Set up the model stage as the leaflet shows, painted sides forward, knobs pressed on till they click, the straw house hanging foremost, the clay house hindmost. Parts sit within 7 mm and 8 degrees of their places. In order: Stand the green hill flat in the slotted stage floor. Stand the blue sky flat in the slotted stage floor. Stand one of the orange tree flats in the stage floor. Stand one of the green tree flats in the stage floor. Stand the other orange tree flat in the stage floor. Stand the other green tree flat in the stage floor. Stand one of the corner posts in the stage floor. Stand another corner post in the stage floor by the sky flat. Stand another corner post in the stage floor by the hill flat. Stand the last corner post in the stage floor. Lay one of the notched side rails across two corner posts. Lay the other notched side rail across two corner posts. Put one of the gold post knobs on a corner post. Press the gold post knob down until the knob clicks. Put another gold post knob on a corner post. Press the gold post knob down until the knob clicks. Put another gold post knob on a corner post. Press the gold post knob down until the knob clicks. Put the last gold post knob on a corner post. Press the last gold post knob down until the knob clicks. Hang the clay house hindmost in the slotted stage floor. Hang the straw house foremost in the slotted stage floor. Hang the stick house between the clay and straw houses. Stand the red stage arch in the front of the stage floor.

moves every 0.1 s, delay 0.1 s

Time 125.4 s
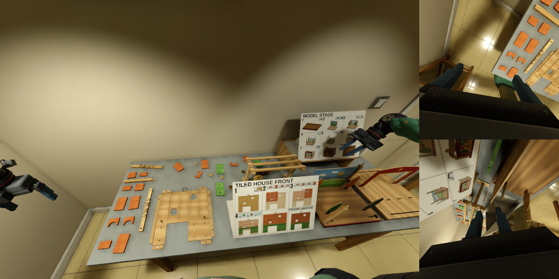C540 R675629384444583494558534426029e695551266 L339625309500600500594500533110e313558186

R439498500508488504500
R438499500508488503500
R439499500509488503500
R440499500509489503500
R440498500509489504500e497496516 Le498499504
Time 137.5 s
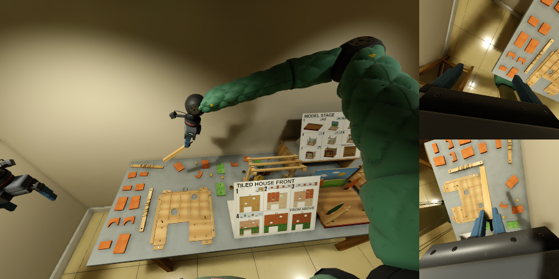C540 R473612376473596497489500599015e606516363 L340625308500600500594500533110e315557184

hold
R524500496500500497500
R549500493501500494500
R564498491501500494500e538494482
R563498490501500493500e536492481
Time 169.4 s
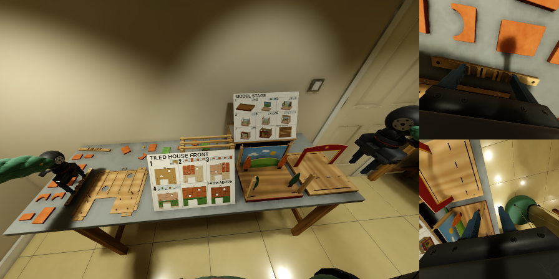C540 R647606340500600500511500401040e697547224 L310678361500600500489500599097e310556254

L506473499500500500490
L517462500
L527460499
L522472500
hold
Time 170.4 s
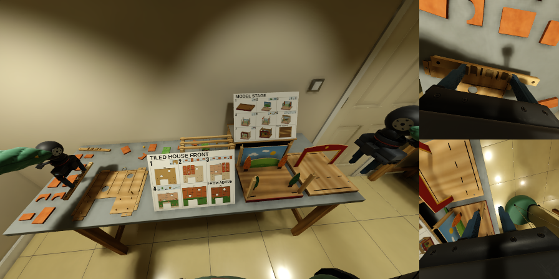C540 R647606340500600500511500401040e698547224 L318663361500600500489500599097e309553248

L500498498
hold
hold
hold
L516481500e500494502
Re501503505 L531463500e499491498
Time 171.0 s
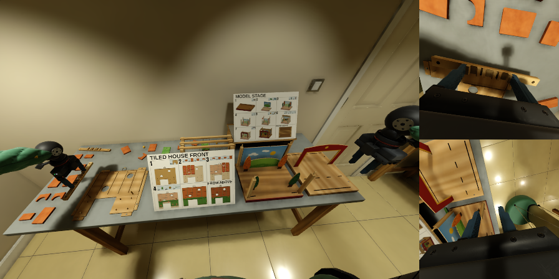C540 R647606340500600500511500401040e697547224 L318663361500600500489500599097e308553248

L539452500e499490497
L539453499
L540452501
L539455501
L539455501
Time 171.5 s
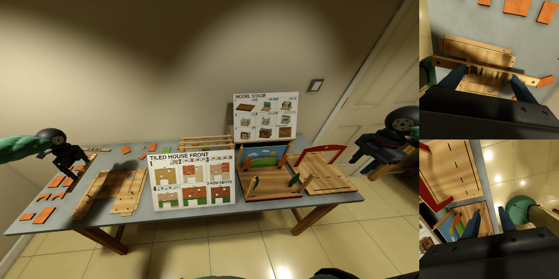C540 R647606340500600500511500401040e697547224 L336642362500600500489500599097e308549245

L538455500
L538455500e503488513
L539454500
L541455500
L544458500
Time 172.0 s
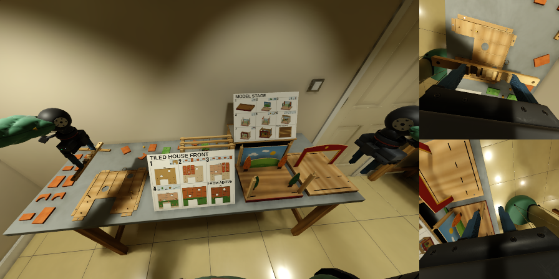C540 R647606340500600500511500401040e697547224 L356619363500600500489500599097e308544247

L547467500
L551474501e508486531
L556482501e510485536
L557490501500500500500e511487538
L558496500e514489542
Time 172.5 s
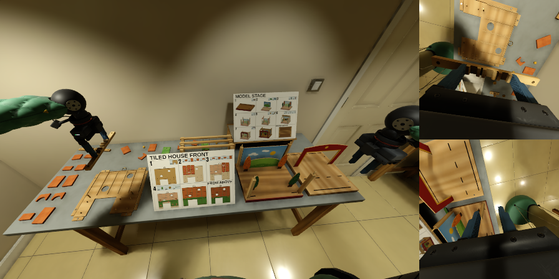C540 R647606340500600500511500401040e697547224 L381604364500600500489500599097e311538259

L558498500e516490544
L558498500e519490546
L559499500e522490548
L559499500e525489549
L558499500
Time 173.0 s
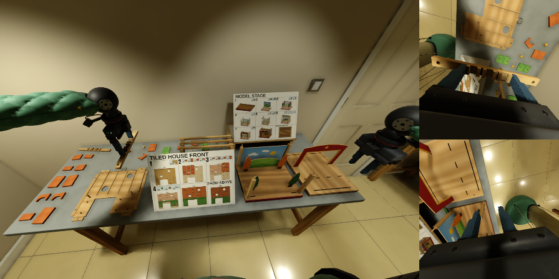C540 R647606340500600500511500401040e697547224 L411603365499600500489500599097e319532280

L558499501
L557499501e532493549
L557498500e535491548
L557498500e538493548
L557499500e541494547
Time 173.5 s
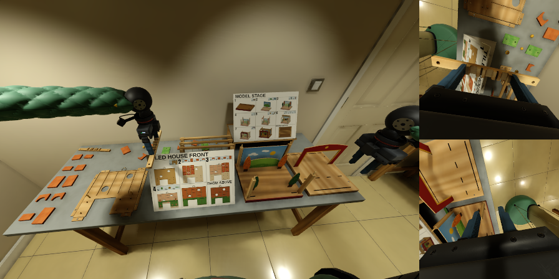C540 R647606340500600500511500401040e697547223 L441603366499600500489500599097e333527304

L557499500e544495546
L558499500e547496545
L557498500e548497542
L557498500e549498540
L558499501e552499539
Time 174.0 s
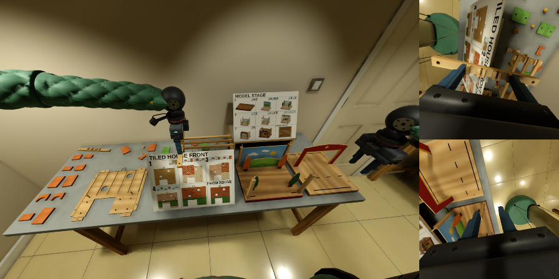C540 R646606340500600500511500401040e696547223 L471603367499600500489500599097e354523326

L557499501e554499536
L558499500e554500533
L558498500e557501531
L558498500e557501528
L559498500
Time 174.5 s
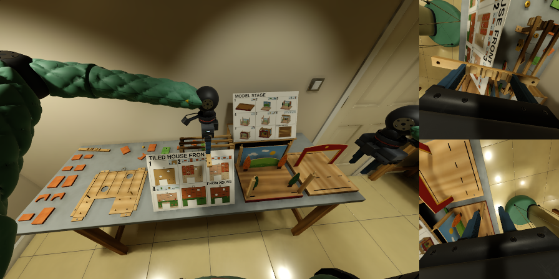C540 R646606339500600500511500401040e696547223 L500603368499600500489500599097e379522343

L557499500
L557499501
L557499501
L555503500e561507515
L552511500e556509512
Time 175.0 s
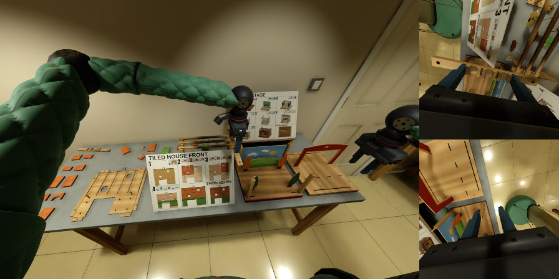C540 R646606339500600500511500401040e696547223 L531603370500600500489500599097e408523355

L538528499
L521541499
L506543499
L500534500
L498519499
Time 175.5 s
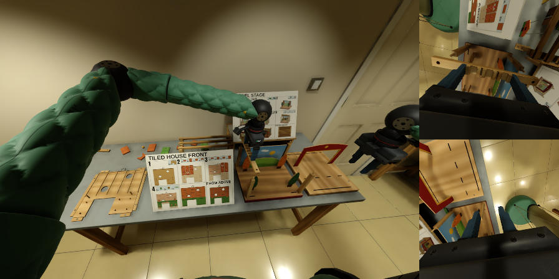C540 R645606339500600500511500401040e695547223 L548618370500600500489500599097e425532359

L499506498
hold
hold
hold
hold
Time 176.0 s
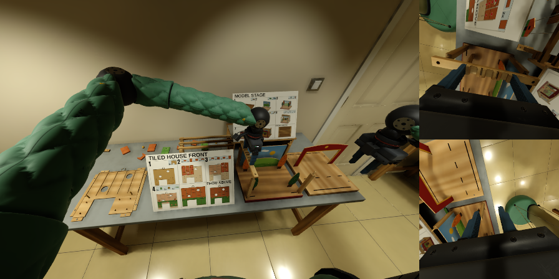C540 R645606339500600500511500401040e695547223 L548624370500600500489500599097e426535360

L497498500
L497498500
hold
hold
L500501498
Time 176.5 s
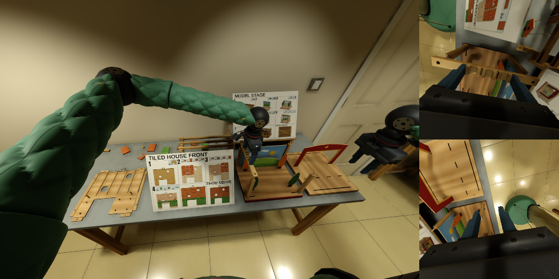C540 R645606339500600500511500401040e695547223 L548624371500600500489500599097e426535360

L500503498
L499504498
L499502499
L499503499
L499504499
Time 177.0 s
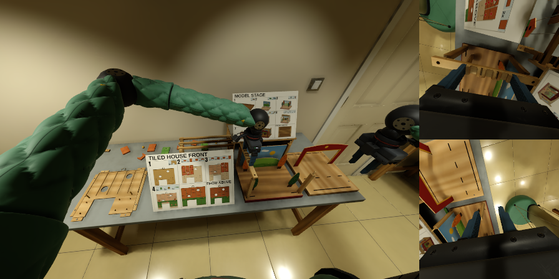C540 R645606339500600500511500401040e695547223 L548626370500600500489500599097e426536360

L499504499
L499504499
hold
hold
hold
